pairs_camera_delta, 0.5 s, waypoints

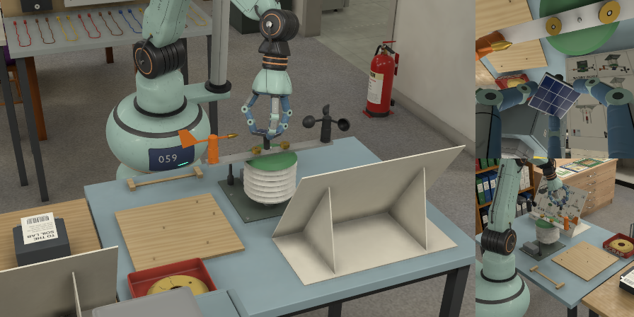R 71 -67 1560, -10 97 22, 93 17 -33, 57, tips 0 -34 146, 33 18 146, -33 18 146. Base. Camera 979, 0 -87 -49

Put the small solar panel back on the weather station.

position x=+17 y=-29 z=+80 rotation rx=-5.9 ry=-31.1 rz=-18.0 grip=-14 thumb thumb_x=+0 thumb_y=+18 thumb_z=-6 index index_x=-29 index_y=-12 index_z=-11 middle middle_x=+28 middle_y=-13 middle_z=-11 | base forward=+0 left=+0 turn_left=+0.0
